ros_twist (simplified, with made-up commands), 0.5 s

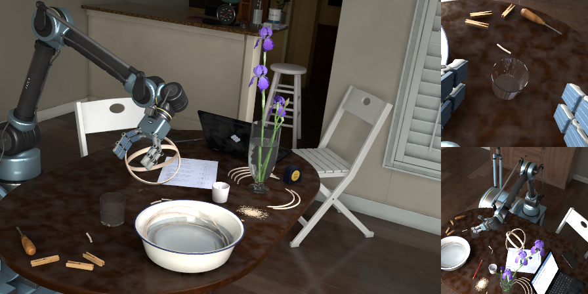R 97 -665 939, -73 13 -68, 17 99 0, 110. Camera -1164 -1561 1565, 85 40 -34, 45 -89 9

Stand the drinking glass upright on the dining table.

twist: {linear: {x: 0.002, y: 0.000, z: 0.009}, angular: {x: 0.00, y: 0.00, z: 0.00}}
gripper: {position: 0.110}
